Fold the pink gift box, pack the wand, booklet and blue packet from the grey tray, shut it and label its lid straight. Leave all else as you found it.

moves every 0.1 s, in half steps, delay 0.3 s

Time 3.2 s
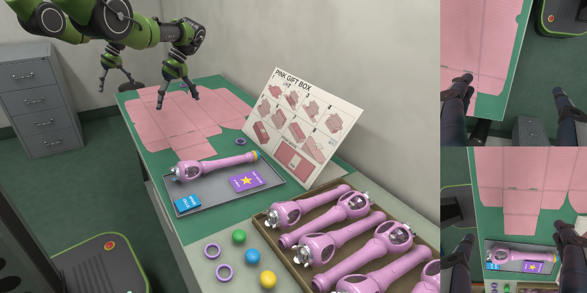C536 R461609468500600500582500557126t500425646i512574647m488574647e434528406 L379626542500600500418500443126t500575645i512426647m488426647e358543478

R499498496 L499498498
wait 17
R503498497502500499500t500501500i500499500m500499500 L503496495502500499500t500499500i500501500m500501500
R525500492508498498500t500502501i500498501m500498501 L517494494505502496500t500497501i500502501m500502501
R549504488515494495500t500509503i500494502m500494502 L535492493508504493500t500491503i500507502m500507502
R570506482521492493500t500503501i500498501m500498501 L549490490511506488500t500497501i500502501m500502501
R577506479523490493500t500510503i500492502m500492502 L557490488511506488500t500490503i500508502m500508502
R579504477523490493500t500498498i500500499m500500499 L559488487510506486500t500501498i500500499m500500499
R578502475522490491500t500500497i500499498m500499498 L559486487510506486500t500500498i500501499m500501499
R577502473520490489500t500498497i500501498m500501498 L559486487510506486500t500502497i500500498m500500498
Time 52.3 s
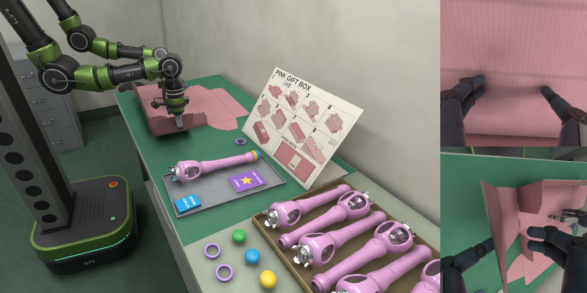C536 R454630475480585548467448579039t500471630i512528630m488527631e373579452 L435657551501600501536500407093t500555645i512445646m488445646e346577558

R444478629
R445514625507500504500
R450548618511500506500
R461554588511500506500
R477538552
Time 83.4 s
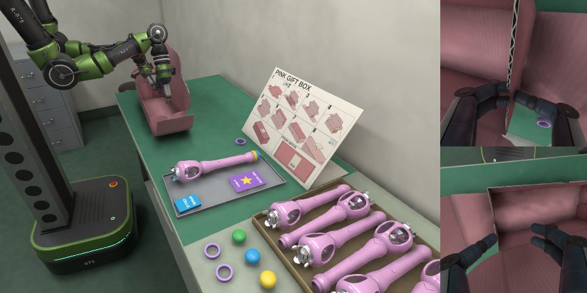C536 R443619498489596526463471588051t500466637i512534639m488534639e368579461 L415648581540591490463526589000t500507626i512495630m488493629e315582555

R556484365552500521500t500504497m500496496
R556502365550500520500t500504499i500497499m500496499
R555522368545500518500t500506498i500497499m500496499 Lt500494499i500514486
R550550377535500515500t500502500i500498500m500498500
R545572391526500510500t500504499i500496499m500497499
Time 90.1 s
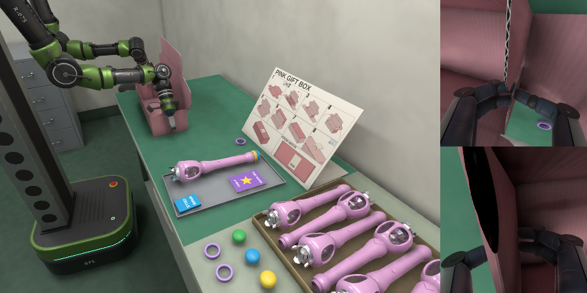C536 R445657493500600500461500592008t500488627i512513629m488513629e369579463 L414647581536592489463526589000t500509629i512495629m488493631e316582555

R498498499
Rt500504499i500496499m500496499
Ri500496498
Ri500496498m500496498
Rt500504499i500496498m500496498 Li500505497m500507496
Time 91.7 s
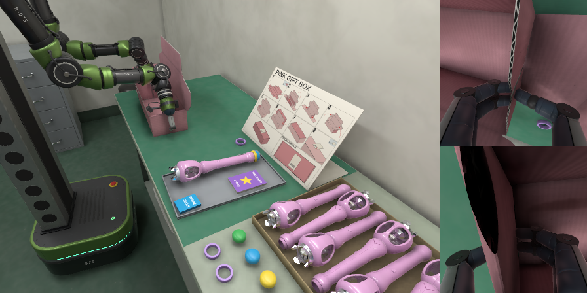C536 R445657493502600496461504592002t500491627i512510629m488510629e369579464 L414647581536592489463526589000t500509629i512495630m488494631e316582555

R498530499
R496532499 L501500498
hold
hold
hold
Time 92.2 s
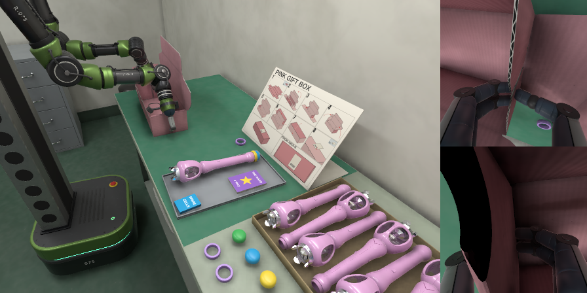C536 R446658493503600496462505592002t500490627i512509629m488509628e370578465 L414647581537592488463526589000t500509629i512495630m488494631e317582555

hold
Lt500497499i500503498m500505497
Lt500499499i500501499m500501499
Lt500501500i500499500m500499500
Lt500503500i500498500m500498500
Lt500504500i500497499m500497499
Lt500505500i500495499m500495499
Lt500507500i500492500m500492499
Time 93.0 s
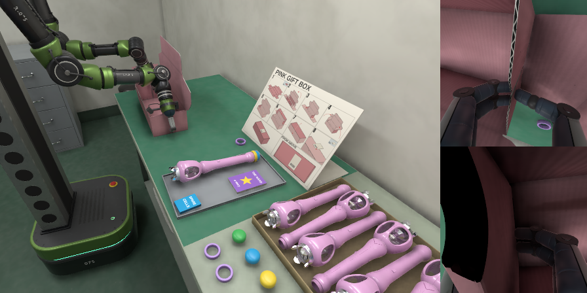C536 R446659494504600495461506592002t500490627i512509629m488509628e370578465 L414647581536592488463526589000t500509629i512494630m488493631e317582555

Lt500505500i500493501m500493500
Li500495501
hold
L500490500t500504500i500495500m500495500
R497522497 L496450501m500496500
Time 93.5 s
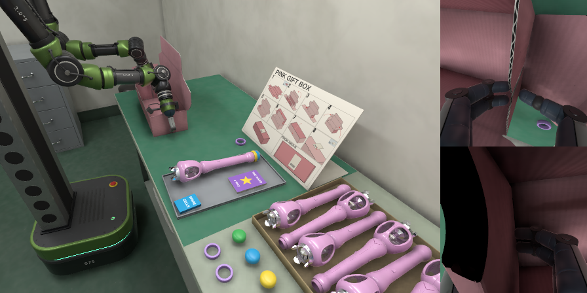C536 R446659494504600495461506592002t500490627i512509629m488509628e370578465 L414647581536592488463526589014t500517629i512486630m488486630e317582555

R497518497 L489408503495500503500t500505500i500495500m500495500
L481374507484502505500t500505500i500495500m500495500
L477364514470506509500t500505500i500495500m500495500
L474370521454512513500t500504500i500495500m500495500
L472382535443516515500t500504500i500495500m500495500
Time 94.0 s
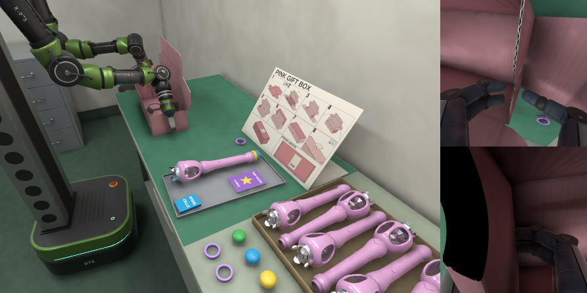C536 R446659494503600495461506592002t500490627i512509629m488509629e370578465 L413641581536592488463526589024t500521629i512480630m488480630e315582555

L465404558436518511500
L456426585437518505500
L448456609446514498500
L443484627456508492500
L443512631466504489500
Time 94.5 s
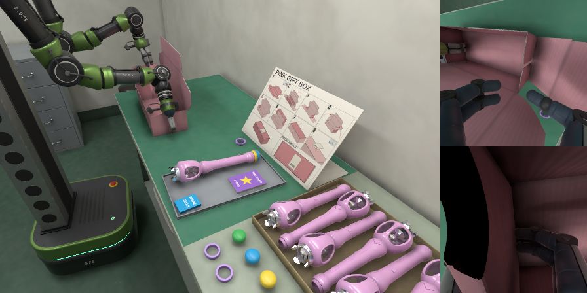C536 R446659494503600495461505592002t500490627i512509629m488509629e370578465 L408616586528587459466549580038t500528629i512473630m488473630e323582559

R497518497 L444534629470500488500
L447558620476500488500
L453580609480500491500
L462602587485500493500
L472618560489500494500
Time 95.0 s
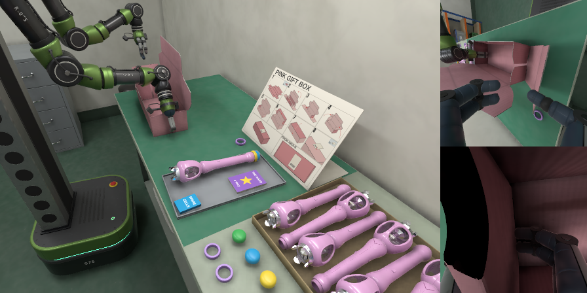C536 R446659494503600495461506592002t500490627i512509629m488509629e370578465 L397613609528568432473573562039t500529629i512472630m488472630e331579573

L489630522493498496500
L503626490
L507590479
L505548483
hold
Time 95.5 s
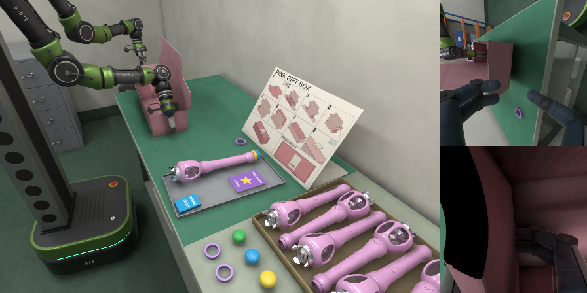C536 R446659494503600495461506592002t500490627i512509629m488509629e370578465 L390632626531557424478582552039t500529629i512472630m488472630e333575585

hold
hold
L505498491
L520492458
L537480417
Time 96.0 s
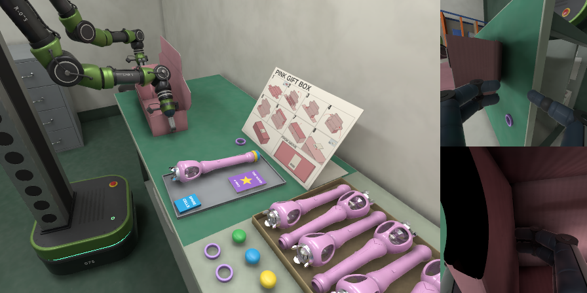C536 R446659494503600495461506592002t500490627i512509629m488509629e370578465 L390644624532557424478582552039t500529629i512472630m488472630e334575585

L549468386
L553456374
L553450372
L553450372
L554464370500500500500
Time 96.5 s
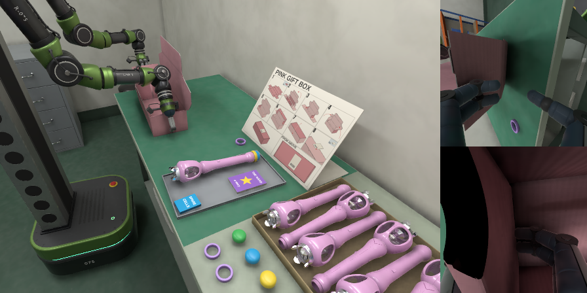C536 R446659494503600495461505592002t500490627i512509629m488509629e370578465 L395642614532557425477582553039t500529629i512472630m488472630e332578578

L553484372503500503500
L547508387509500505500
L539522410517500507500
L526528439526502510500
L515524465535500515500
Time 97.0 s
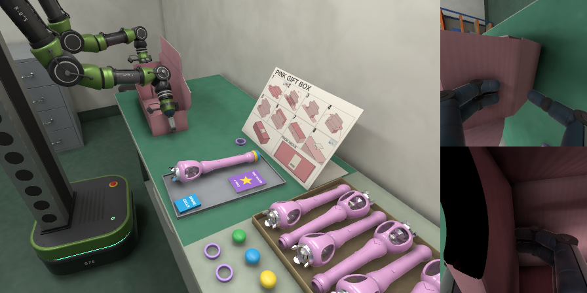C536 R446659494503600495461506592002t500490627i512509629m488509629e370578465 L406634588532558425477581554039t500529629i512472630m488472630e327581565

L508524482543500518500
L506524487546500519500i500499501m500500501
L505522491541500517500
L502520492533500515500t500501501
L502514494520500509500
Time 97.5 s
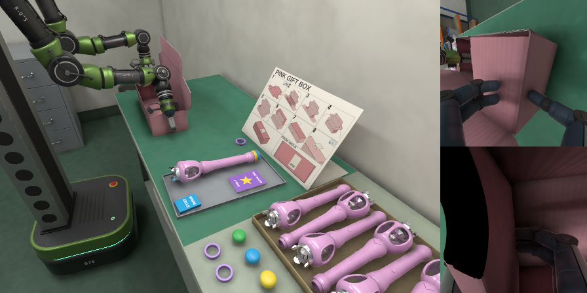C536 R446659494503600495461506592002t500490627i512509629m488509629e370578465 L411638576526573437471568567039t500528629i512473630m488472630e325582560

hold
hold
hold
hold
L501510496509500505500t500499501
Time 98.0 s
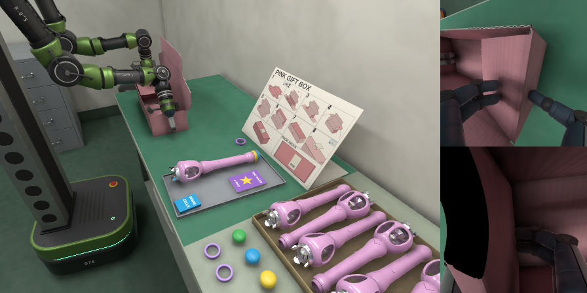C536 R446659494503600495461505592002t500490627i512509629m488509629e370578465 L411642576519587455466549580040t500529629i512472631m488472631e325582558

L501518496518500508500
L504528495527500513500
L504534495531502514500t500499500
L504538495533500515500
L502542494533500515500i500501500m500501500
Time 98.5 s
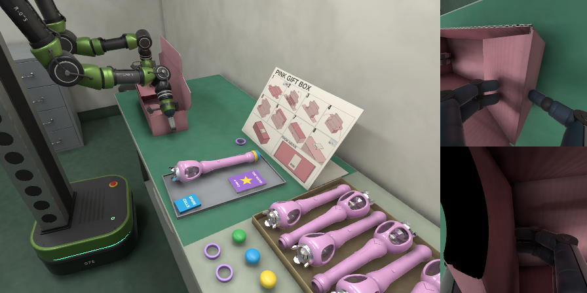C536 R446659494503600495461506592002t500490627i512509629m488509629e370578465 L411643576518589458465545582040t500529630i512472631m488472631e326582558

L501544496531500514500t500496498i500502499m500502499
L501542498525500512500t500494497i500504498m500504498
L499534502520500509500t500491496i500506498m500506498
L499526504517500507500t500493498
L496522505513500506500i500503500m500503500
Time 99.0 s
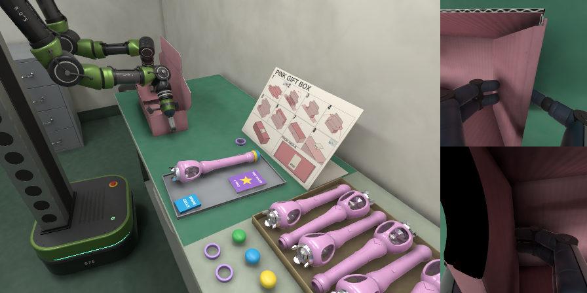C536 R446659494503600495461506592002t500490627i512509629m488509629e370578465 L411650576508597479462522590040t500529630i512472631m488472631e329581557

L496520505511502506500i500501500
L496516505511500506500t500495500i500503500m500503500
L498512508511500506500
L498508508509500505500t500496500i500504500m500504500
L497506510508500502500t500496500i500503500m500504500
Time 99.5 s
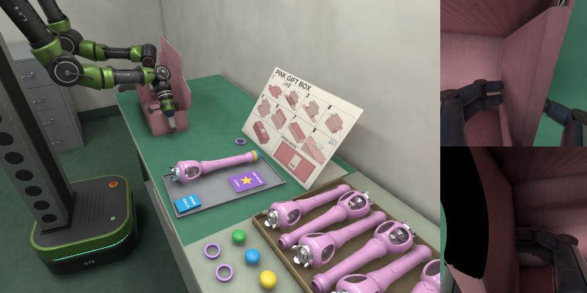C536 R446659494503600495461505592002t500490627i512509629m488509629e370578465 L410655577503600491461509592029t500523627i512477629m488477629e331581557

L497504510508500502500i500504500
L495502509t500497500m500504499
L495502509505500504500i500505499m500505499
L495500509
Lt500498500i500505499m500506499
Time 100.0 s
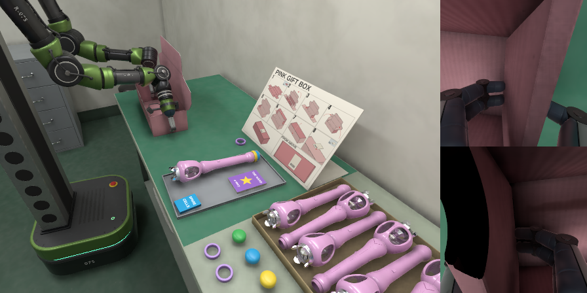C536 R446659494503600496461505592002t500490627i512509629m488509629e370578465 L410656579501600497461503592021t500518627i512480629m488480629e333581556

L496502507i500506498m500506498
hold
hold
L496500505
L496496505t500496498i500509496m500509496
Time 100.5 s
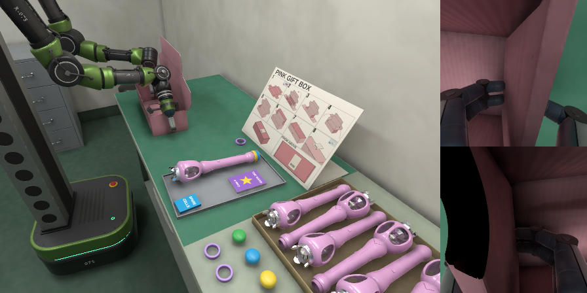C536 R446659494503600495461506592002t500490627i512509629m488509629e370578465 L409656579500600500461500592019t500516627i512480630m488480630e333581556

Lt500494497i500511495m500511495
Lt500494497
Lt500493497i500511496m500511496
hold
L499500502t500494499
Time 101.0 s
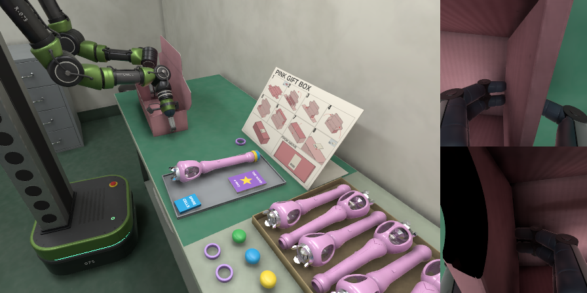C536 R446659494503600495461506592002t500490627i512509629m488509629e370578465 L409656580500600500461500592014t500514627i512483629m488483629e333581556

Lt500494499i500506499m500506499
Lt500494499i500505499m500505499
Lt500493498i500506498m500507498
Li500508497m500508497
L501502498502500501500t500494498i500507497m500507497
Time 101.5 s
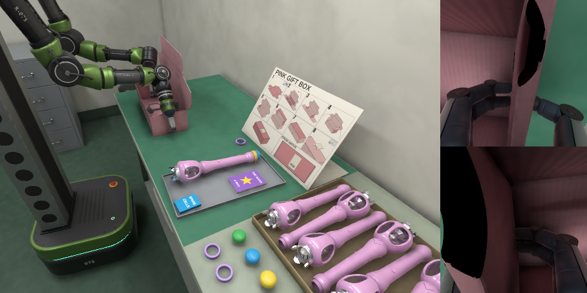C536 R446659494503600496461505592002t500490627i512509629m488509629e370578465 L409656581499600500461500592002t500510626i512490627m488490627e333581556

L501506496508500502500t500495499i500506497m500506497
L501512496510500503500t500496499i500505497
L501516496t500496499m500505497
L501522498t500497500i500504498
L501526498m500504498
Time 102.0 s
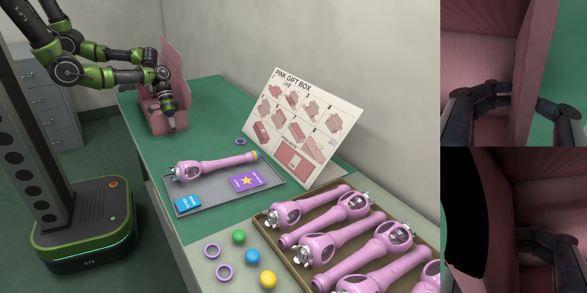C536 R446659494503600495461505592002t500490627i512509629m488509629e370578465 L409656580499600501461498592002t500510628i512491629m488491629e333581556

L501528498i500503499m500503499
L501528498t500496498
L498526499
L498528499t500493495i500501501m500501501
hold
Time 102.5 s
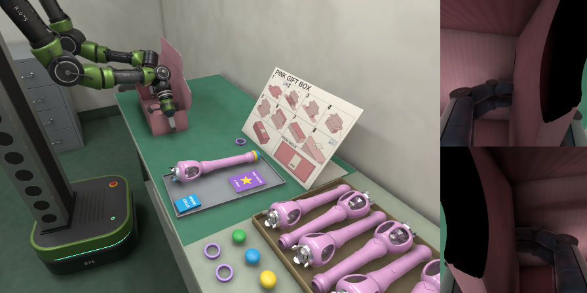C536 R446659494503600495461506592002t500490627i512509629m488509629e370578465 L409659580498600504461496592002t500512630i512492627m488492627e334580556

Lt500494496
L499526497
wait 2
R497502497505500504500t500506498m500496499 L498506499492500499500t500493497m500502500
R497488497508500507500 L498488499490500499500t500493496i500502499m500502499
R497472497508500507500t500506497 L498470499490500499500
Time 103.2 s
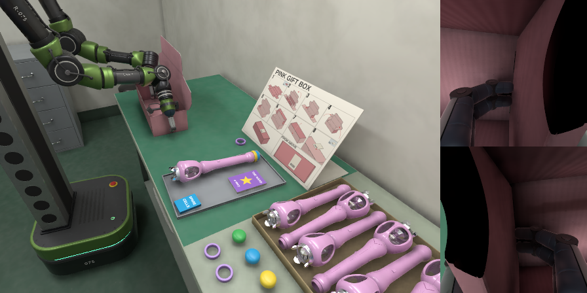C536 R446659494503600495461506592002t500490627i512509629m488509629e371578465 L409659580499600505461495592002t500511628i512492628m488492628e335580556

R497458497507500504500t500506497i500495498m500495498 L498456499
R495460496 L496458499t500492496i500503499m500503499
hold
hold
Lt500492495i500504498m500505498
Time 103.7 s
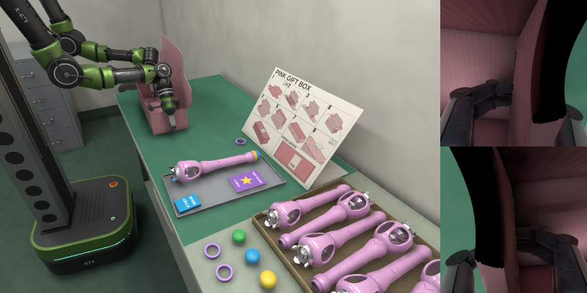C536 R446655493500600499461501592002t500490628i512510630m488509630e369579463 L410655580499600501461499592002t500511629i512492629m488492629e333581556

hold
Li500505498
hold
hold
L494498500
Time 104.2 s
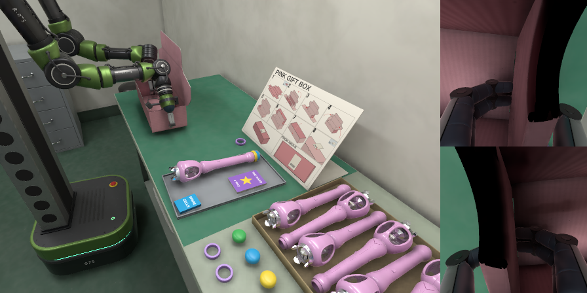C536 R445653493500600500461500592002t500491628i512510630m488509630e368579463 L409653580499600500461499592002t500511629i512492629m488492629e332581556

hold
hold
hold
hold
B504493505
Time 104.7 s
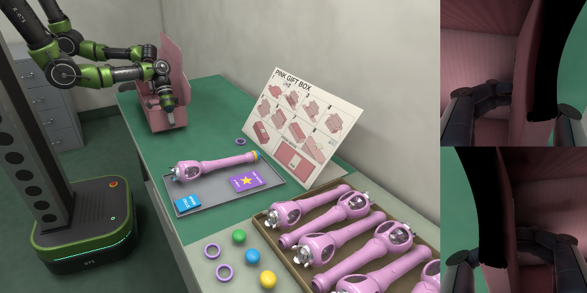C536 R445653493500600500461500592002t500491628i512510630m488510630e368579463 L409653580499600500461499592002t500511629i512492630m488492630e332581556

B510481513
B518467522
Ri500494496m500494496 B524456529
B528450533
B528450533
B525455530
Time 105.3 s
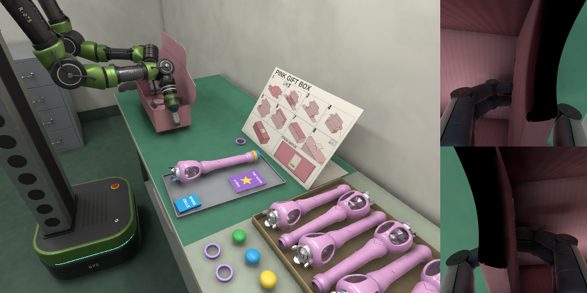C536 R452652493501600499457501590002t500491628i512510630m488510630e375579459 L412653578499600500457500590002t500511629i512492630m488492630e335581551

R494496504 B519465524
B512479515
hold
hold
hold
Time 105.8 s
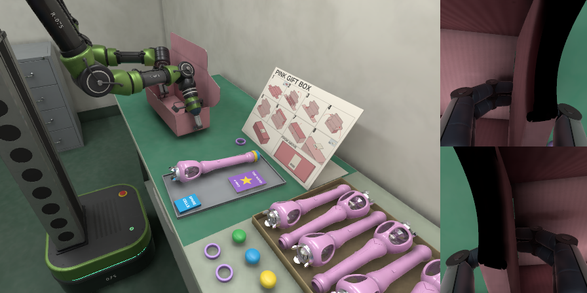C536 R472653489500600500448500586001t500491628i512509630m488509630e398579448 L423653569499600500448499585002t500511629i512492630m488492630e349581535

hold
hold
hold
hold
hold
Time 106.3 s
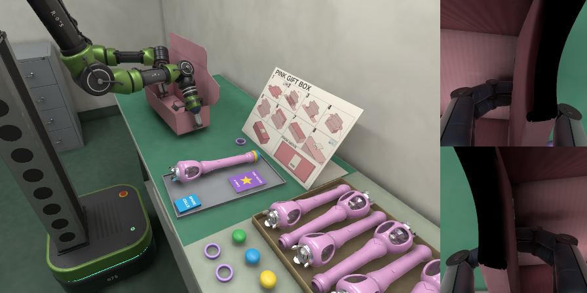C536 R471652490500600499448501585001t500491628i512509630m488509630e400579447 L422653570499600500447500585002t500511629i512492630m488492630e350581534

hold
hold
hold
hold
R494500477500504500500 L507498486500506500500
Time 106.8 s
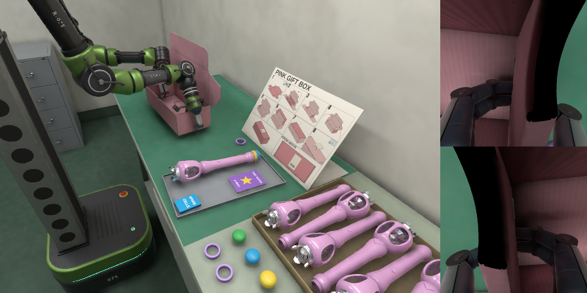C536 R472653489500600500448500585001t500491628i512509630m488509630e400579447 L423653570499600500447499585002t500511629i512492630m488492630e350581534

R486500455502510501500 L514498471499510497500
R481500435502514501500 L520496461499514497500
R481500435502514501500 L520498456499514497500
R486512451 L514510467
R494524472 L507524481
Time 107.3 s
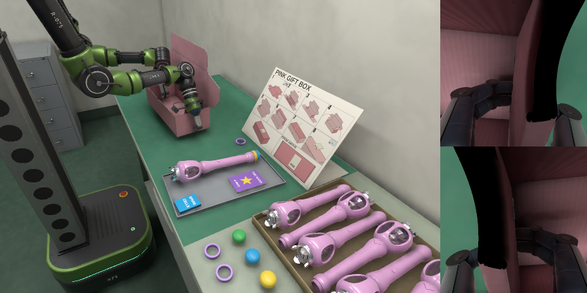C536 R471653486500600500450500587001t500491628i512509630m488509630e399580446 L424653568499600500450499587002t500511629i512492630m488492630e350581534

R498528490 L503528495
R499524497t500504498i500496497m500495497 L500524500t500494497i500504498m500504498
Rt500501499i500498499m500498499 Lt500498499i500501499m500501499
Rt500499500i500501500m500501500 Lt500501500i500499500m500499500
Rt500498500i500502500m500502500 Lt500502500i500498500m500498500
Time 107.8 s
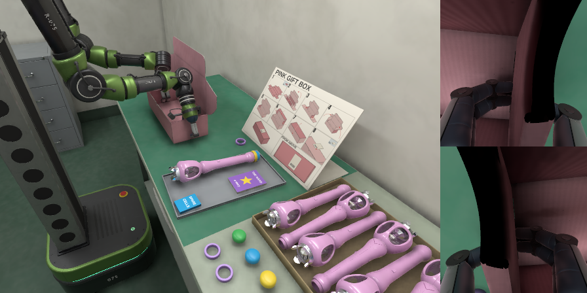C536 R469656478500600500455500589001t500491628i512510630m488509630e395581441 L427656562499600500455499589002t500511629i512492630m488492630e352581533

Rt500497500i500503500m500503500 Lt500503500i500497500m500497500
Rt500496500i500504500m500504500 L498500499t500504500i500496500m500496500
Rt500494501i500505500m500505500 Lt500505500i500494500m500494500
hold
hold
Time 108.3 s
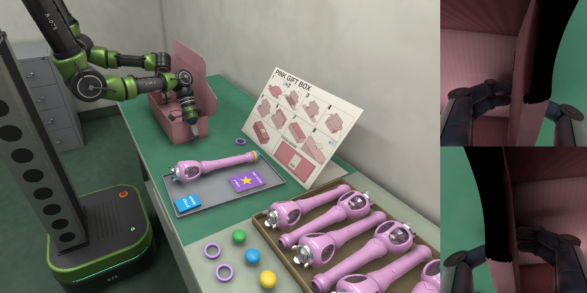C536 R469657478500600500455500589007t500488628i512512630m488512630e395581442 L426657563500600500455500589007t500514630i512489630m488489630e352581533

Li500498501
Rt500499500 Lm500499501
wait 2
R498458499t500496500i500503500m500503500 L498458499t500503500i500497500m500497500
R498416499t500495500i500505500m500505500 L498416499t500504500i500496500m500496500
R498380499t500494500i500506500m500506500 L500382500t500506500i500494500m500494500
R496370494 L495372502t500503500i500497500m500497500
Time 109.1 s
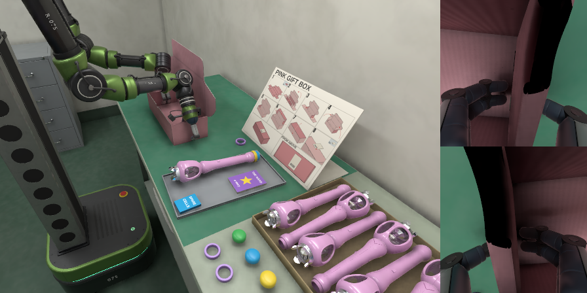C536 R469657478500600500455500589017t500482629i512517631m488517630e395581442 L427657563500600500455500589018t500518630i512483631m488483631e352581533

R492374476502496501500t500496500i500505500m500505500 L482376513t500505500i500495500m500495500
R487386454504492502500t500496500i500504500m500504500 L463388529498500499500
R478412422504486504500 L439416550496500500500i500496500m500496500
R474438395508480506500t500497500i500503500m500503500 L420444567494500499500t500502500
R468458379508478506500 L405468580494500499500
